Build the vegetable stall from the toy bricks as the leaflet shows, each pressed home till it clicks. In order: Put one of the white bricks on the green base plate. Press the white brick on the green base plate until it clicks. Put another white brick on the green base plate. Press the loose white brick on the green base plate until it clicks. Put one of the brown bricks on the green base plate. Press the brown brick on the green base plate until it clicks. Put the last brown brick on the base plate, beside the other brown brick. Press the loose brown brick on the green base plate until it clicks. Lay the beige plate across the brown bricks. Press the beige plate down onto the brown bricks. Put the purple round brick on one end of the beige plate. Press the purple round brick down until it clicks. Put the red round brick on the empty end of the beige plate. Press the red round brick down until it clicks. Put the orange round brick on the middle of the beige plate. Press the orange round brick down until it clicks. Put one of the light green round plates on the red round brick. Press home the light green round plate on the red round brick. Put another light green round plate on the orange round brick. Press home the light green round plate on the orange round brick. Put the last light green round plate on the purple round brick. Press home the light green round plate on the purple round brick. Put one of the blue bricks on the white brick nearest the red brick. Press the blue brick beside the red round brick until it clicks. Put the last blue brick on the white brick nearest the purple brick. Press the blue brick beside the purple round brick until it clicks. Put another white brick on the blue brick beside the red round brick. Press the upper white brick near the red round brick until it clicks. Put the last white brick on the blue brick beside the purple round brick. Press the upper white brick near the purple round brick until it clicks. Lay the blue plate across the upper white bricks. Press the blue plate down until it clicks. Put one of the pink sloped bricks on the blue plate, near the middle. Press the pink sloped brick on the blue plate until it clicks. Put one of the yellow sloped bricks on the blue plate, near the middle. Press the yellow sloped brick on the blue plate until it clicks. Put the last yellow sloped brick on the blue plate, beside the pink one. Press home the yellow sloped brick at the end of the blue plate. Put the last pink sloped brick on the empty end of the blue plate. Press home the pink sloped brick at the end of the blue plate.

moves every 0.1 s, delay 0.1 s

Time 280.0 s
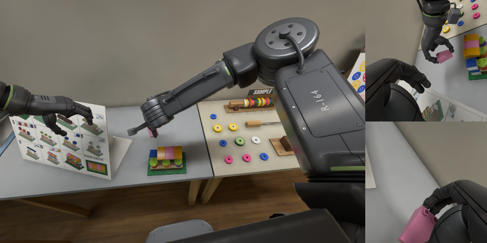C550 R471613330500600499468501595044t513507604i520564605m506563605r491535548l482534544e544534320 L426580313500600500423500436054t512494604i520427605m506427605r492466555l482467550e373539235 E490550

R501519462500521500500e455496490
R502519479500512500500e469496492
R502513491
hold
hold
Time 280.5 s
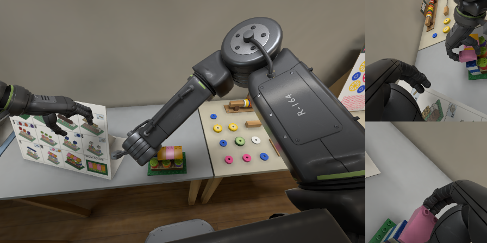C550 R472619318500600500492500600044t513507604i520564605m506563605r491535548l482534544e532533318 L426581313500600500423500436054t512494604i520427605m506427605r492466555l482467550e373539235 E490550

hold
hold
R501506499500499499500
R502512499e499513503
R503516499500499499500e499518504
R504517499e498517503
